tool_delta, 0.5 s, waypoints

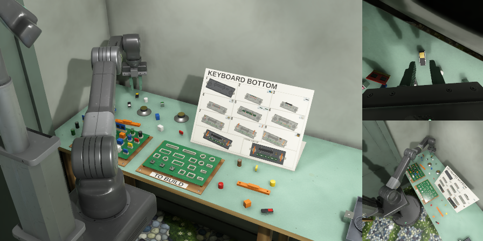R -231 985 1699, 0 100 -1, 100 0 4, 28. Base. Camera 1039, -1 57 82, 100 2 0

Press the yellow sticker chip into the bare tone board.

R501499526500501500500 B500500500
